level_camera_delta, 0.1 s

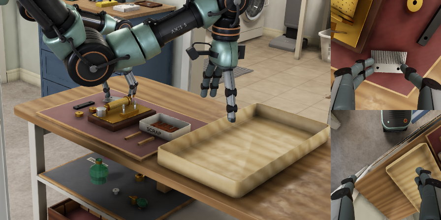R 138 436 1148, 0 100 0, -26 -1 96, 126, tips 0 -75 146, 12 74 147, -12 74 147. L -133 661 1774, 0 100 0, -96 0 29, 58, tips 0 41 146, 12 -34 147, -12 -34 147. Base. Camera 693, 1 37 93, 100 -4 0

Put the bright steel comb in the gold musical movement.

R500500500 L500491500500500500485t500489499i500508499m500508499 B500500500
